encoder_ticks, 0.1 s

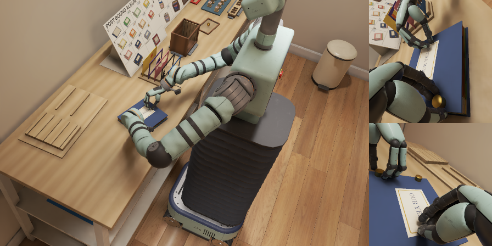R joints 25 17 -52 92 34 -49 51, 402 61 38, -5 40 -91, 88 45 15, 2, tips 12 32 104, 20 46 106, 5 47 105. L joints 34 60 -61 99 -110 42 135, 397 206 38, 0 1 -100, -38 92 1, 22, tips 13 -22 105, 20 -56 105, 5 -57 105. Torso joints 341. Base. Camera -69 1115 1322, 17 -62 -76, -91 -40 11
2333,2242,1462,3096,2434,1491,2634,2,12,32,104,20,46,106,5,47,105,2437,2726,1353,3179,794,2528,3588,22,13,-22,105,20,-56,105,5,-57,105,341,0,0,2048

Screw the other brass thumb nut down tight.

2333,2239,1457,3076,2436,1501,2628,6,12,32,104,20,47,106,5,56,110,2435,2726,1355,3177,800,2527,3581,12,13,-28,105,20,-52,105,6,-53,105,341,0,0,2048
